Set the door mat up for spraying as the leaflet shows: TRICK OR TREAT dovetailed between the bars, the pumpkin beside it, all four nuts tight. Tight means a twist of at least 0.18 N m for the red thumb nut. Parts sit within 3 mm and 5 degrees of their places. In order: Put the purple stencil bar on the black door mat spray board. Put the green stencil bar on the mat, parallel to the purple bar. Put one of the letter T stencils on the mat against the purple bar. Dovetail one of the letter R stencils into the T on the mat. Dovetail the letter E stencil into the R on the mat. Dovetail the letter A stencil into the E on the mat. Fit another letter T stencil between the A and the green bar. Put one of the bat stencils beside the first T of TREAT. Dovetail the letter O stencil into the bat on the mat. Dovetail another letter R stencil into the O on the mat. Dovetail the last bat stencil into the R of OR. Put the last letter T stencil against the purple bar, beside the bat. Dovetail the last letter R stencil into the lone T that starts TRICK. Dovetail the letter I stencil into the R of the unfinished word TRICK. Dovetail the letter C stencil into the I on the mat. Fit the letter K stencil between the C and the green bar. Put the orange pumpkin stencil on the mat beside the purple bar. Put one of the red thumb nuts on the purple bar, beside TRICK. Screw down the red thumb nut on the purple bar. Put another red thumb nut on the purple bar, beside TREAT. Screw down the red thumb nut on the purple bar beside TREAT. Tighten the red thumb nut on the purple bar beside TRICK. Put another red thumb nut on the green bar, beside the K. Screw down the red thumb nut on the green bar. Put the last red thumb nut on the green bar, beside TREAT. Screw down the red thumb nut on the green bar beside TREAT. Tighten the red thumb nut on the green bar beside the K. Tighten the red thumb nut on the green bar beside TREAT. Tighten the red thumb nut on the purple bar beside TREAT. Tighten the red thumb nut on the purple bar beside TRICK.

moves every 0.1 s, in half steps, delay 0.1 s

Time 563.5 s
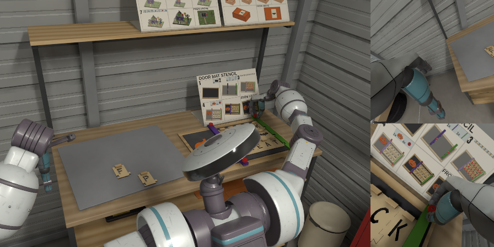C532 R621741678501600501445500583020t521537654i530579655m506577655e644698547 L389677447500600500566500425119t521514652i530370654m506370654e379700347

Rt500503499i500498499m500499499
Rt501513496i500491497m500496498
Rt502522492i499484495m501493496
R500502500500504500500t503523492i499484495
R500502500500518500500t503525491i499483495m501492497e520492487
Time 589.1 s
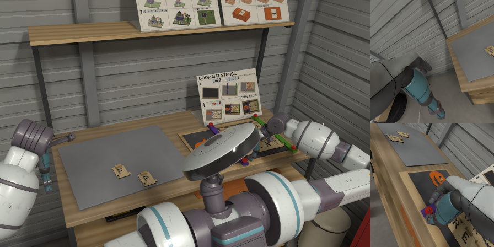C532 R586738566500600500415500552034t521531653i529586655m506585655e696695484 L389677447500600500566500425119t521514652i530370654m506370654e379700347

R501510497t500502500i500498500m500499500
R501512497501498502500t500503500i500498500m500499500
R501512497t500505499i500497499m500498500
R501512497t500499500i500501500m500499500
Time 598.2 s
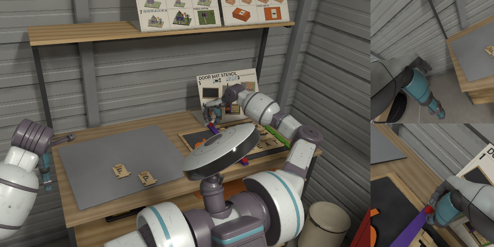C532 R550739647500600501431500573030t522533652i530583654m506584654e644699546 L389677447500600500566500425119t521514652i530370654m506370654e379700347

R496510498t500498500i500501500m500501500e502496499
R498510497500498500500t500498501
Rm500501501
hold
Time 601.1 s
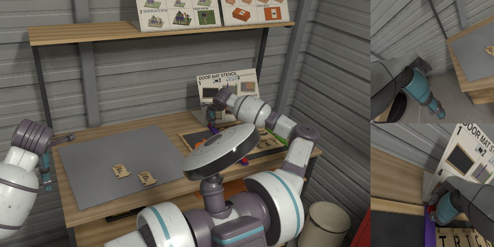C532 R549742646500600501493499600012t515541652i530576655m506572653e641698548 L389677447500600500566500425119t521514652i530370654m506370654e379700347

R498500501500526500500m500499500
R498500501500536500500t517521493e478492511
R497500499500540500500
R498500501500538500500
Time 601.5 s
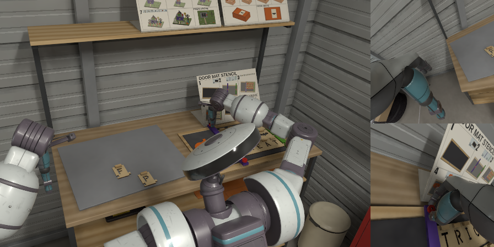C532 R550742646500600501511499599013t515541652i531576654m505572653e639697549 L389677447500600500566500425119t521514652i530370654m506370654e379699346

R497500502499536498500
R497500502499528498500
Rt512522493i498484495m501496498
Rt510524491i498483494m501494497
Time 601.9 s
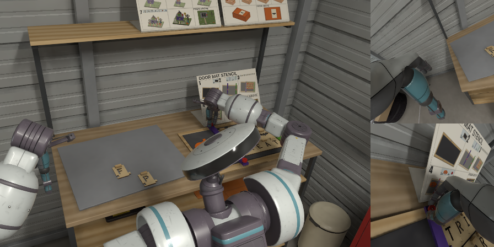C532 R549742646500600500532500595014t523541653i531576654m505574654e634697552 L389677447500600500566500425119t521514652i530370654m506370654e379699346

Rt510525491i498482494
Rt509524491i499483494
Rt504512497i499492498m500497499
Rt501500500i500501500m500500501
Rt500499500m500501500
Ri500501500m500501500
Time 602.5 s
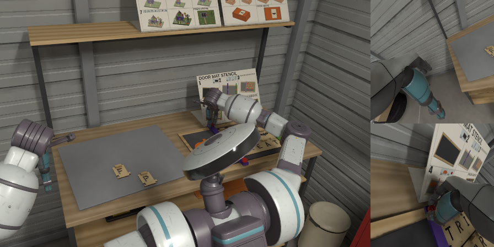C532 R549741646500600500532500595016t522539653i531577655m505574654e633697552 L389677447500600500566500425119t521514652i530370654m506370654e379700346

Rt501500500i500501500m500502500
Rt501499500i500501500m500502500
Rt501496500i499505500m500506500
Rt500492499i499509499m500509500
Rt499493500
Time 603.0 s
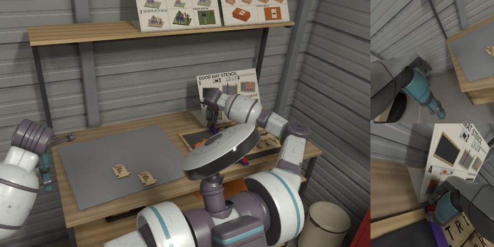C532 R549742646500600500533500595024t523536653i530581655m505579654e633697552 L389677447500600500566500425119t521514652i530370654m506370654e379700346

Rt499496500i500503500m501505501
hold
hold
R500498500t499501500i500499500
R500496500t499500500
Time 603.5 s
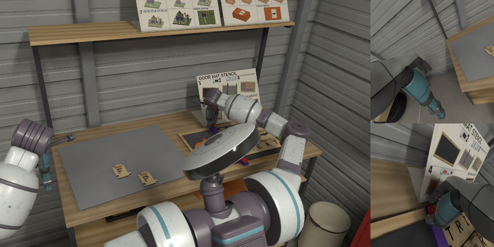C532 R549742646500600500533500595035t522530653i530586655m506585655e633697552 L389677447500600500566500425119t521514652i530370654m506370654e379700346

R500486500t499496500i500503500m500504500
R500474500t500493500i500507500m500507500
R505454497t500493500i500507500m500507500e503478498
R513436494e506470499
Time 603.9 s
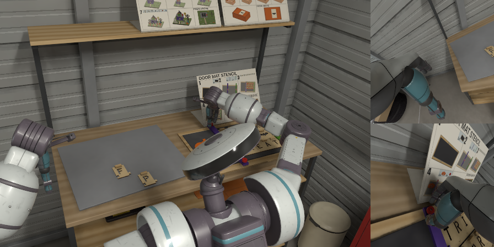C532 R549739646500600500533500594041t521527653i530589655m506589655e633696552 L389677447500600500566500425119t521514652i530370654m506370654e379700346

R531434490500496500500e528476485
R553450479500488500500e553488472
R573462474500482500500e575490459
R592484467499478498500e590504447
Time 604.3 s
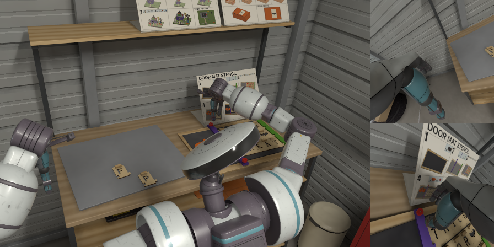C532 R555725644500600501529499596049t521523653i530593655m506593655e639691549 L389677447500600500566500425119t521514652i530370654m506370654e379699346

R597484467500478500500e595500437
R599486466498478501500e592500432
R599484463498478501500
R599486463498478501500
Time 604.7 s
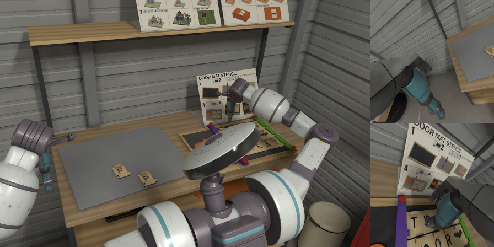C532 R576722637500600501513499599049t521523653i530593655m506593655e658691536 L389677447500600500566500425119t521514652i530370654m506370654e379699346

R599486466498478501500
R599486466498478501500
R600486465498478501500
R599486466498478501500
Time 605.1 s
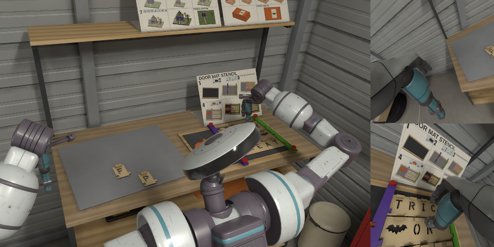C532 R597719629500600501496499600049t521523653i530593655m506593655e675692520 L389677447500600500566500425119t521514652i530370654m506370654e379700346

R599486466498480501500
R599486466500480500500
R597486464500478500500e543506432
R597486464497478499500e536508436
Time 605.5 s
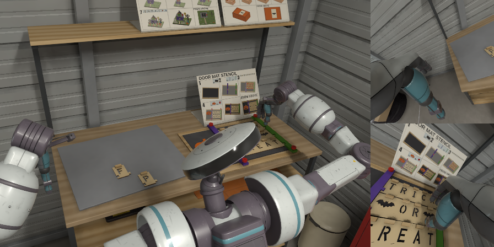C532 R618715621500600502480499598049t521523653i530593655m506593655e687692504 L389677447500600500566500425119t521514652i530370654m506370654e379700346

R595486468497480499500e529508447
R589484469498480501500e524506450
R571490475498484501500e518508463
R551492483500490500500e510504475
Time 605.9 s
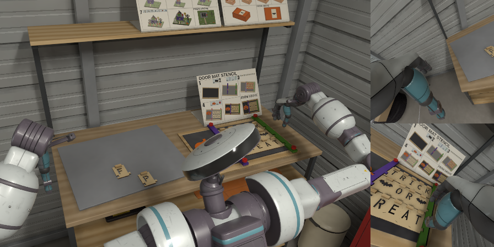C532 R639712613500600501464499593049t521523653i530593655m506593655e693694491 L389677447500600500566500425119t521514652i530370654m506370654e379700347

R527496491499494498500
hold
hold
hold
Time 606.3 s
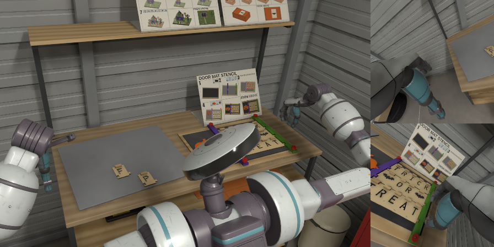C532 R646711611500600501459499591050t521523653i530593655m506593655e695694487 L389677447500600500566500425119t521514652i530370654m506370654e379700346

hold
hold
hold
hold
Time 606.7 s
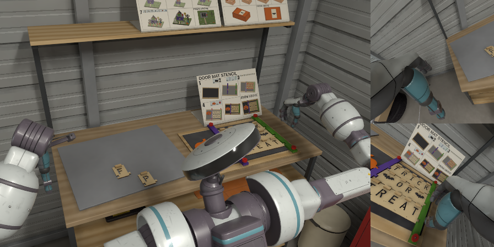C532 R646711611501600501460499591050t521523653i530593655m506593655e695694488 L389677447500600500566500425119t521514652i530370654m506370654e379700346

hold
hold
hold
hold
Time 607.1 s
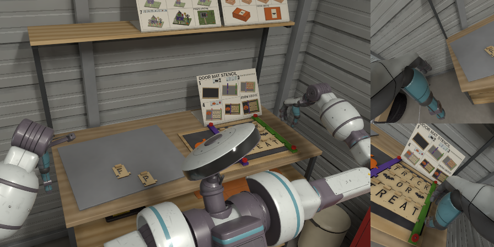C532 R646711611501600501460500591050t521523653i530593655m506593655e695694488 L389677447500600500566500425119t521514652i530370654m506370654e379700346

done
